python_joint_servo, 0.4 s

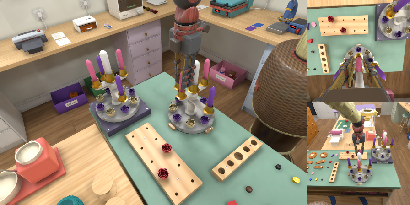R joints -30 14 29 87 0 49 -21, 540 296 243, 1 0 -100, 78 -63 0, 33. Torso joints 279. Camera 468 812 639, 25 -67 -70, -96 -28 -7
arm.servo_j([-0.525, 0.247, 0.512, 1.518, 0.000, 0.852, -0.366])
arm.gripper.move(0.033)
torso.move(0.279)

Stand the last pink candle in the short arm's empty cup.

arm.servo_j([-0.525, 0.239, 0.504, 1.517, 0.000, 0.870, -0.366])
